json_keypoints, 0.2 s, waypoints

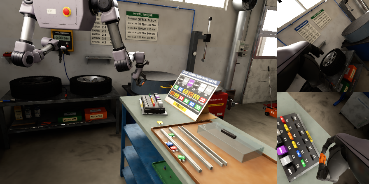R 367 -410 149, 27 -46 -85, -61 60 -52, 14, tips 15 25 109, 23 65 110, 5 44 66, -12 42 59, -28 39 53. L 408 288 310, 47 8 -88, -88 10 -46, 96, tips 15 12 123, 26 -105 124, 5 -106 125, -16 -106 122, -40 -102 103. Base. Camera -1004 -588 508, 94 14 -29, 17 -98 5
{"right": {"points": [334.7, -354.8, 250.2, 377.3, -420.3, 157.6, 356.6, -399.9, 139.9], "thumb": [14.5, 25.4, 108.6], "index": [22.5, 64.9, 109.7], "middle": [5.0, 43.9, 66.1], "ring": [-11.6, 41.9, 59.0], "little": [-27.6, 39.4, 52.9]}, "left": {"points": [351.3, 278.4, 415.2, 356.9, 293.8, 282.9, 459.0, 282.1, 336.7], "thumb": [15.0, 12.0, 123.1], "index": [25.9, -105.4, 124.4], "middle": [5.0, -106.2, 125.3], "ring": [-16.1, -106.3, 121.7], "little": [-39.7, -102.0, 103.2]}, "base": [0.0, 0.0, 0.000]}

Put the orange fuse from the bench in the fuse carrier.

{"right": {"points": [338.7, -352.4, 242.3, 372.9, -419.4, 148.3, 359.8, -408.5, 137.8], "thumb": [15.5, 32.4, 105.6], "index": [21.5, 57.9, 106.7], "middle": [5.0, 43.9, 67.1], "ring": [-11.8, 41.9, 58.5], "little": [-27.6, 38.4, 53.9]}, "left": {"points": [351.2, 278.4, 415.2, 356.8, 293.8, 282.9, 458.9, 282.1, 336.8]}, "base": [-0.2, 0.1, 0.000]}
